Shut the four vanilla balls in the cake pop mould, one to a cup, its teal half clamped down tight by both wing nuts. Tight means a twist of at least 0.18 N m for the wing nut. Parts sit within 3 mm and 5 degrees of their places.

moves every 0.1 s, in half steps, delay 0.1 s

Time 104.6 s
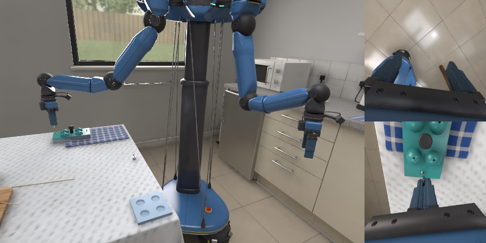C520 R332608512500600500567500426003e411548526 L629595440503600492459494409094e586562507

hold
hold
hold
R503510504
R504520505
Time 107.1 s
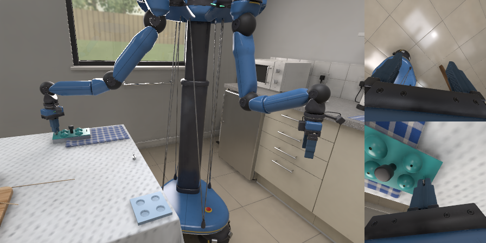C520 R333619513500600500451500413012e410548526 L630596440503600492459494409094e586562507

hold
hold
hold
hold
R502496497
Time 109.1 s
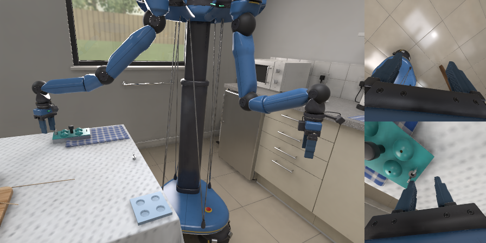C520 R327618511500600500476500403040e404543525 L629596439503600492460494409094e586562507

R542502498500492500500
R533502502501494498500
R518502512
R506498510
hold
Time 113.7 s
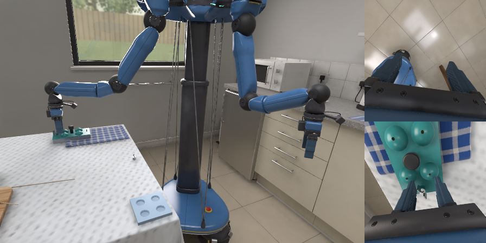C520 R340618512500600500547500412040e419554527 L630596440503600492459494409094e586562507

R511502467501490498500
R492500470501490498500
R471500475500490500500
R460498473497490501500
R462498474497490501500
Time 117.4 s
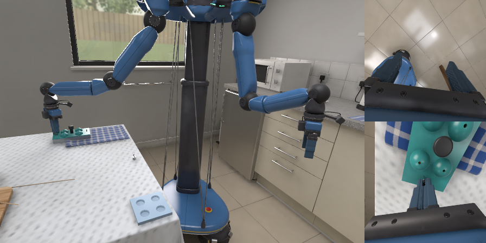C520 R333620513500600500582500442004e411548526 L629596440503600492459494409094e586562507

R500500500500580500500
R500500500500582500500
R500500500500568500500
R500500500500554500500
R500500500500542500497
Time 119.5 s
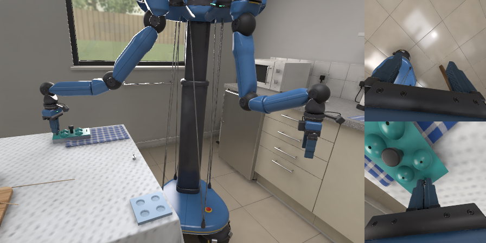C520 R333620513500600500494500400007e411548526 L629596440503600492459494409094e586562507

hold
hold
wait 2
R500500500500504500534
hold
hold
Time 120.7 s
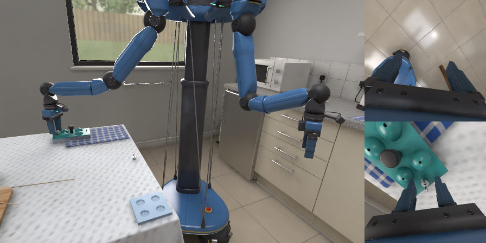C520 R333620513500600500491500400041e411548526 L629596440503600492459494409094e586562507

R500478500500500500491
R500476500
R500480500
hold
hold
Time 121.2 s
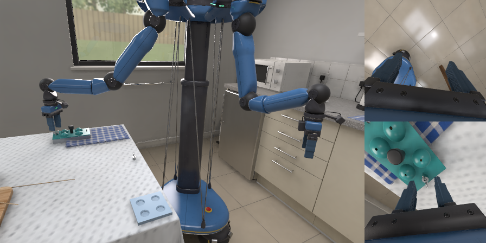C520 R333614513500600500491500400032e412549526 L629596440503600492459494409094e586562507

hold
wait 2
R500494500 L500496500
R500482500e500484500 L500482500e500484500
R500466500e500466500 L500466500e500466500
R500454500e500458500 L500454500e501456498
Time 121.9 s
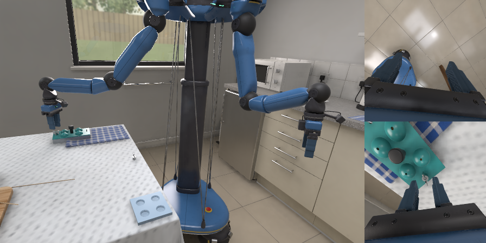C520 R333611513500600500491500400032e412545526 L629593440503600492459494409094e586559507

R502448501e502460501 L500448500e502458497
R502454501e500460500 L500454500e501460498
R500460500e500460500 L500462500e500460500
R500466500e498460499 L500466500e499460502
R500476500e498462499 L500476500e498464503
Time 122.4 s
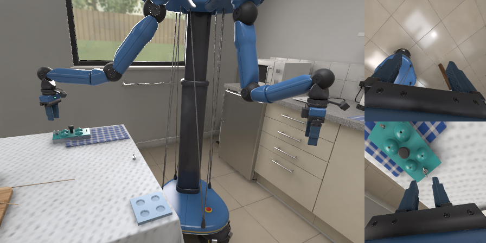C520 R333599513500600500491500400032e412534526 L629580439503600492459494409094e586547507

hold
hold
hold
hold
R500498500
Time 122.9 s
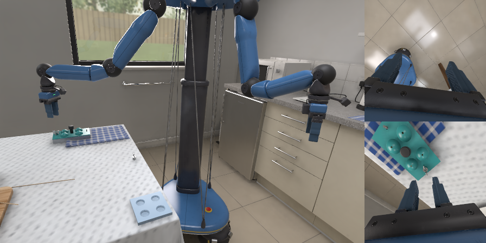C520 R333597513500600500491500400032e412532526 L629578439503600492459494409094e586545507

R504498500500498500500
R514502496500494500500
R529506489500486500500
R549508482500476500500
R563510478500468500500
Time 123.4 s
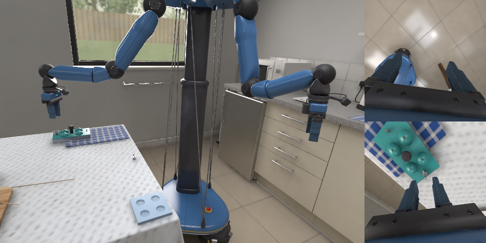C520 R339598511500600500502500400032e418536526 L629578440503600492459494409094e586545507

R571512475500464500500
R574514475500462500500
R572514474498462499500
R571514475499464497500
R571514475501464498500
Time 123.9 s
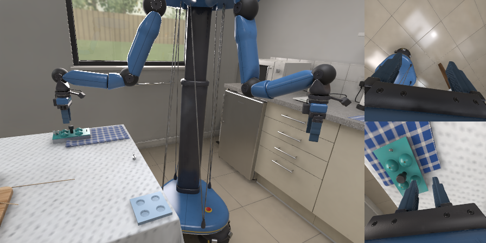C520 R359602504500600500537500407032e436544527 L629578439503600492459494409094e586545507

R572514474500462500500
R574514475500462500500
R574514475500464500500
R572514474498464499500
R572514474499464497500
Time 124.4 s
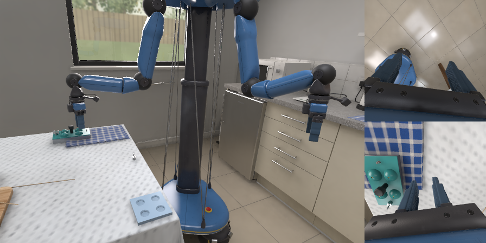C520 R379606497500600500567500426032e452548530 L629578439503600492459494409094e586545507

R571514475501464498500
R571512475500462500500
R572512474498462499500
R574514475498464499500
R574514475500464500500
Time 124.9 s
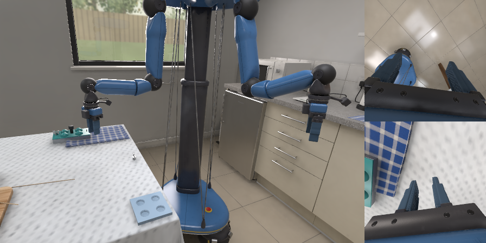C520 R400609490500600500589500454032e465549536 L629578439503600492459494409094e586545507

R572514474500462500500
R571514475499462497500
R571514475499464497500
R572512474498464499500
R574512475500464500500
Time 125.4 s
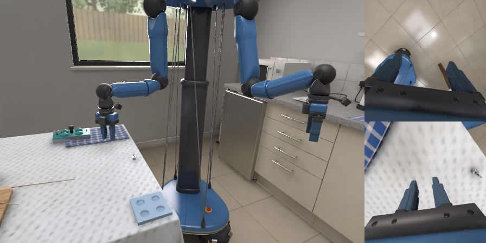C520 R420613482500600500599500489032e471548543 L629578439503600492459494409094e586545507

R572514474500464500500
R572514474498462499500
R571514475499462497500
R571514475499464497500
R566516475498466499500
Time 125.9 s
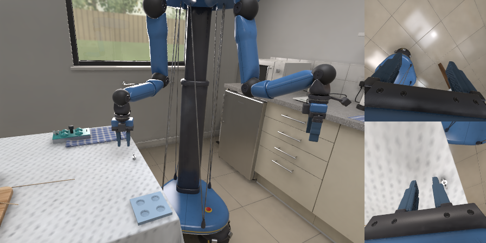C520 R440617475500600500597500524032e469548549 L629578440503600492459494409094e586545507

R557516479500470500500
R543512485501478498500
R526508490499486497500
hold
hold
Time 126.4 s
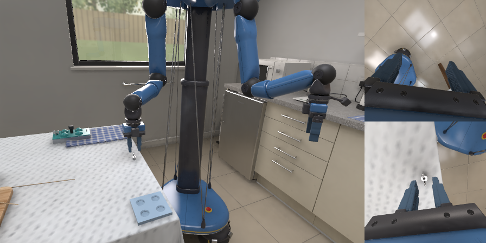C520 R450620472500600501591500541032e467548549 L629578439503600492459494409094e586545507

hold
hold
hold
R499512497
R497524496
R497528498
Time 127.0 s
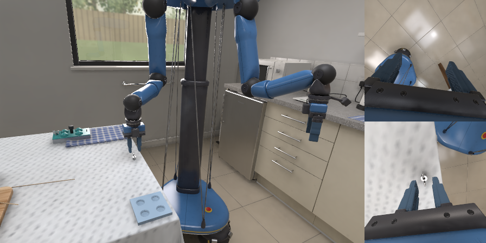C520 R450622472500600500591499541032e467548548 L629578440503600492459494409094e586545507

R497526498
R498520499
R500512500
hold
hold
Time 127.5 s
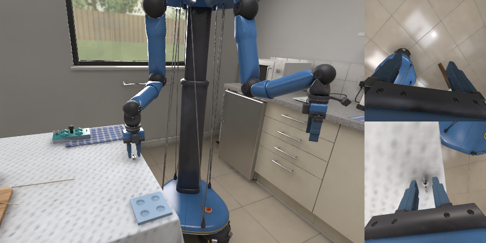C520 R449628471500600500591499541032e467548546 L629578439503600492459494409094e586545507

R499500502500500500468
hold
R500500500
hold
hold
hold
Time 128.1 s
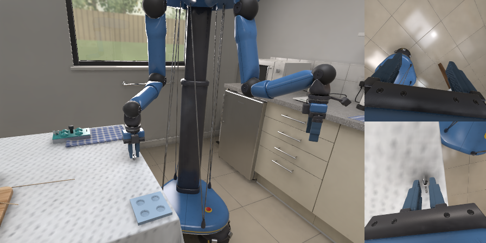C520 R449628471500600500591499541006e467548546 L629578439503600492459494409094e586545507

hold
hold
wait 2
R500482500
R500464500
R500444500
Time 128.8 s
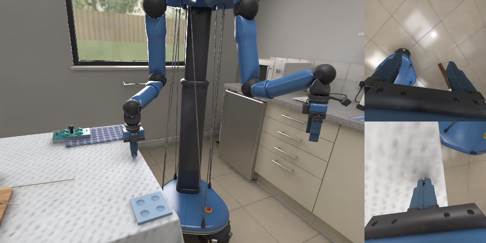C520 R449624471500600500591500541003e467548547 L629578439503600492459494409094e586545507

R500432500
R500440500
R501458503
R500480500
R500494500
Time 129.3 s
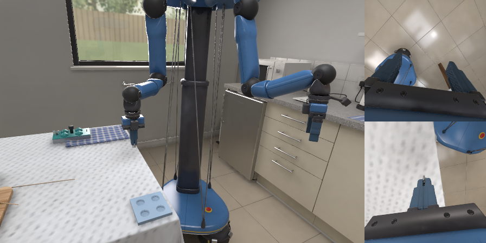C520 R449611471500600500591499541003e467548549 L629578440503600492459494409094e586545507

hold
hold
R485500506500506500500
R468500512500512500500
R445498520499520502500
R425496527499528502500
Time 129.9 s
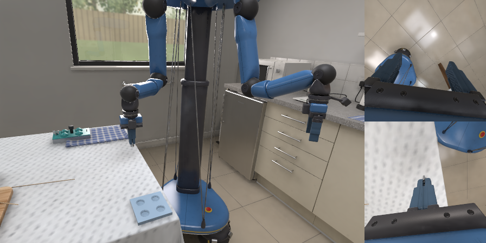C520 R444611473501600500594499535003e469548549 L629578439503600492459494409094e586545507

R415498533500532500500
R409498536502534501500
R407498540502536501500
R409496541501536503500
R411496544501536503500
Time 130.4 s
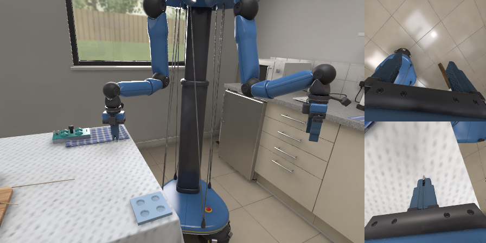C520 R420610483501600499600499504003e471548543 L629578439503600492459494409094e586545507

R414498548502536501500
R416498552502534501500
R418496557502534501500
R418496557502536501500
R419496558502536501500
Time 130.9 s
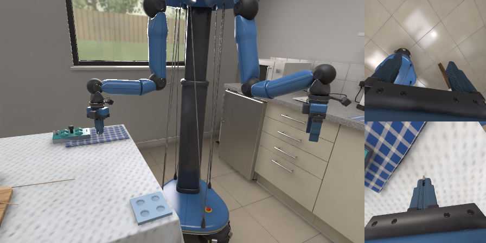C520 R397609497501600499596499471003e465549536 L629578439503600492459494409094e586545507

R422496562502536501500
R426496567502536501500
R431496571502536501500
R436496574502534501500
R440496574502534501500
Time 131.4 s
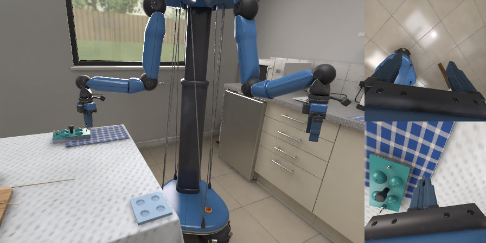C520 R377608515501600499580499441003e453548533 L629578439503600492459494409094e586545507

R446498568502532501500
R459498553502522501500
R474498534502514501500
R489498516500508500500
R497498505
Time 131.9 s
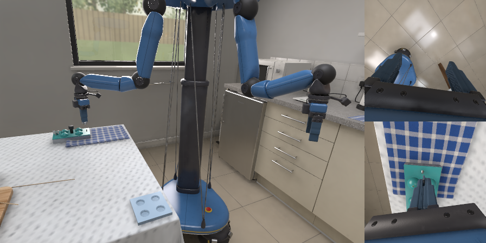C520 R366608529500600500565500424003e445547534 L629578440503600492459494409094e586545507

hold
hold
hold
R502510501
R505520503
R507530504
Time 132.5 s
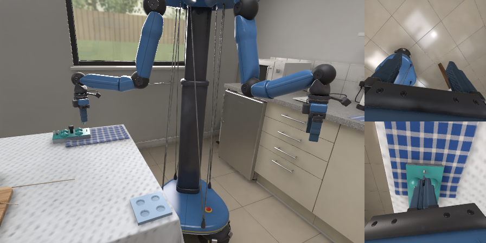C520 R366610529501600500565499424003e445547534 L629578439503600492459494409094e586545507

R505534503
R502530501
R499522502
R499518502
R500514500
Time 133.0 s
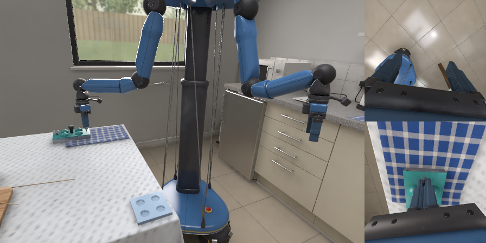C520 R367617530501600500565499424003e445547534 L629578439503600492459494409094e586545507

R500510500
R500506500
hold
hold
hold
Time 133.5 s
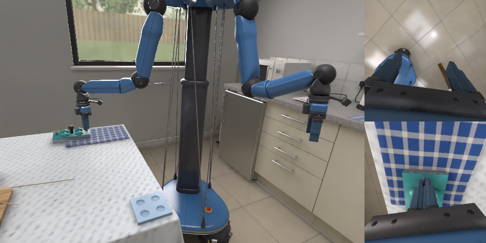C520 R367619530501600500565500424003e445547534 L629578440503600492459494409094e586545507

R500504500500546500500
R500504500500592500500
R500504500500608500500 L500498500
R500504500500610500500
R500504500500610500500
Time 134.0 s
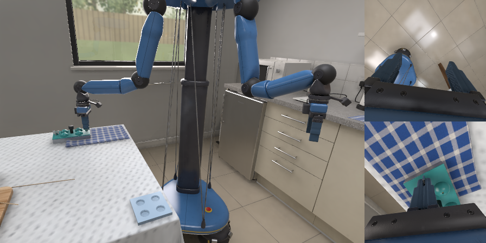C520 R367619530500600500496500400003e445547534 L630578440503600492459494409094e586545507

R500506500500604500537
R500506500500564500500
R500504500500522500500
hold
hold
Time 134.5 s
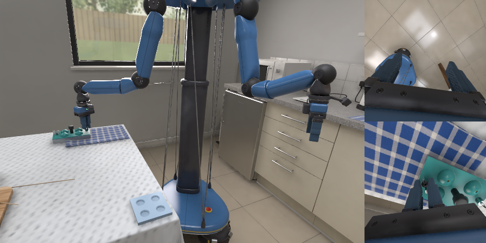C520 R367620530500600500449500414030e445547534 L629578440503600492459494409094e586545507

R500500500
R498498503
R486492517500496500500
R477486533500492500500
R486490538500490500500
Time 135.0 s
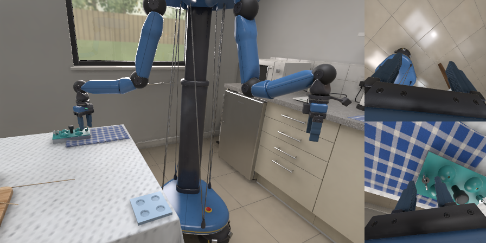C520 R364618534500600500451500413040e443546535 L630578439503600492459494409094e586545507

R501496535500490500500
R512498532500490500500
R520500530500490500500
R531500510502490501500
R538500489502490501500
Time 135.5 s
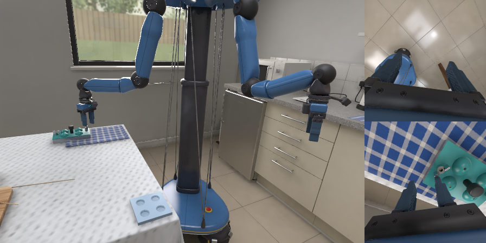C520 R367618541500600500460499408040e447547536 L629578439503600492459494409094e586545507

R545500481500490500500
R545502481499490497500
R523500476500490500500
R500500470500490500500
R488500468500490500500
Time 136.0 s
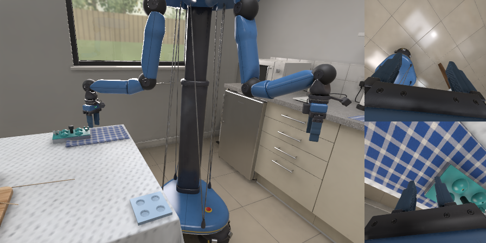C520 R375618535500600500469500405040e454548535 L630578439503600492459494409094e586545507

R481500469498488499500
R467500486498488499500
R459500504500490500500
R468498500
R484498489
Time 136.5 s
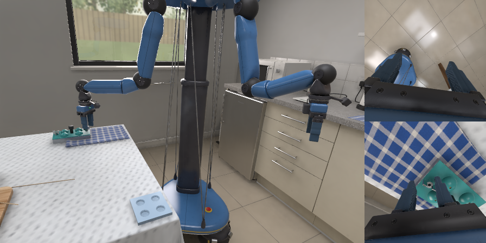C520 R367618532500600500477500403040e446547535 L629578439503600492460494409094e586545507

R497500489
hold
hold
R482500513500496500500
R465500526500492500500
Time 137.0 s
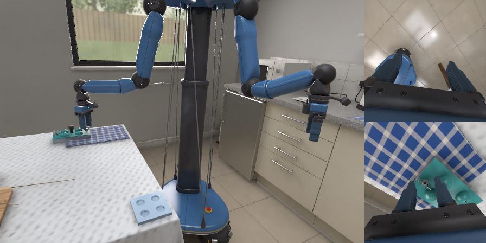C520 R365618531500600500478500402040e444547535 L630578439503600492459494409094e586545507

R473500533500490500500
R490500534500488500500
R503500536500490500500
R511500534500490500500
R526498519502490501500
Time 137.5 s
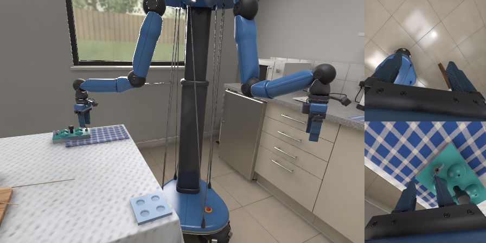C520 R362618540500600499488499401040e441546537 L629578439503600492459494409094e586545507

R540500502500490500500
R548500497500490500500
R548500497501490498500
R529500484500490500500
R509500471500490500500
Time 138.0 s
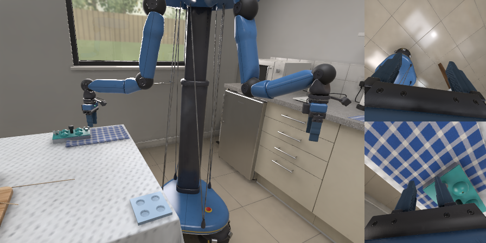C520 R373618539500600500498500400040e452548536 L629578439503600492459494409094e586545507

R499500465500490500500
R492502466500488500500
R473500478500488500500
R456498492498490499500
R447498496498490499500
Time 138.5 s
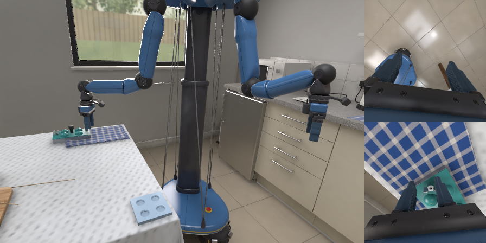C520 R368618533501600500508500400040e447547535 L630578439503600492459494409094e586545507

R447498496500490500500
R465500510500490500500
R481500526499490502500
R492500535499490502500
R500498537502490501500
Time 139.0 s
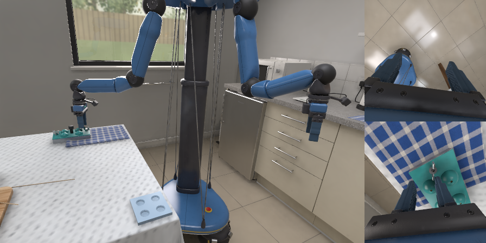C520 R360618536500600499518499402040e438545536 L629578439503600492460494409094e586545507

R518498526502490501500
R538500514500490500500
R547502510500490500500
R546502512501490498500
R532500495501490498500
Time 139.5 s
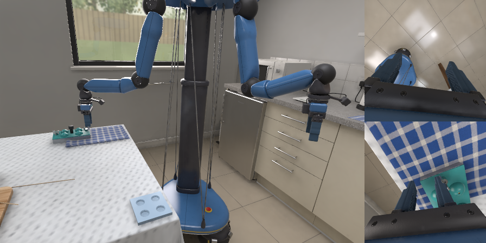C520 R368618541500600500527500404040e447547537 L629578439503600492459494409094e586545507

R520500477500490500500
R510500466500490500500
R502500464500490500500
R482500471500490500500
R462500479500490500500
